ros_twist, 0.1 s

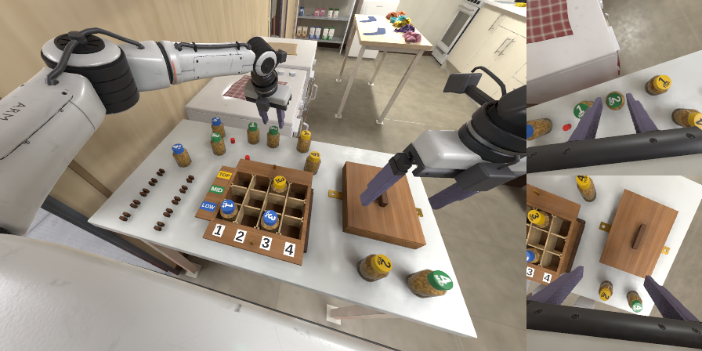R 397 -199 188, 11 2 -99, 21 -98 0, 128. L 694 128 114, 40 -7 -91, -18 -98 0, 51. Base. Head 15 51. Camera 144 20 500, 61 16 -78, 26 -97 0

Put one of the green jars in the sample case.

right_twist: {linear: {x: 0.000, y: 0.000, z: 0.000}, angular: {x: 0.00, y: 0.00, z: 0.00}}
right_gripper: {position: 0.128}
left_twist: {linear: {x: 0.000, y: 0.000, z: 0.000}, angular: {x: 0.00, y: 0.00, z: 0.00}}
left_gripper: {position: 0.051}
cmd_vel: {linear: {x: 0.000, y: 0.000}, angular: {z: 0.00}}
head: {pan: 0.00, tilt: 0.00}
